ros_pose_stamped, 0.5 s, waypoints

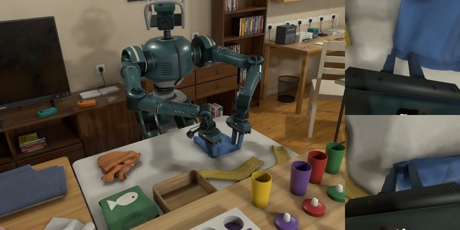R 518 -52 780, -1 16 -99, -100 -3 0, 27. L 518 86 780, 1 -15 -99, -100 -1 0, 28. Base. Camera 1433 -692 1496, -81 40 -42, 47 88 -6
right_pose: {position: {x: 0.5177, y: -0.0524, z: 0.7798}, orientation: {x: -0.714, y: 0.696, z: 0.058, w: 0.055}}
right_gripper: {position: 0.0272}
left_pose: {position: {x: 0.5178, y: 0.0858, z: 0.7802}, orientation: {x: 0.707, y: -0.703, z: 0.056, w: 0.052}}
left_gripper: {position: 0.0280}
base: {forward: 0.0000, left: 0.0000, turn_left: 0.000}

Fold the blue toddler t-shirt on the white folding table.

right_pose: {position: {x: 0.5097, y: -0.0524, z: 0.7759}, orientation: {x: -0.714, y: 0.695, z: 0.058, w: 0.057}}
right_gripper: {position: 0.0138}
left_pose: {position: {x: 0.5093, y: 0.0863, z: 0.7771}, orientation: {x: 0.707, y: -0.703, z: 0.056, w: 0.052}}
left_gripper: {position: 0.0136}
base: {forward: 0.0001, left: 0.0000, turn_left: 0.000}
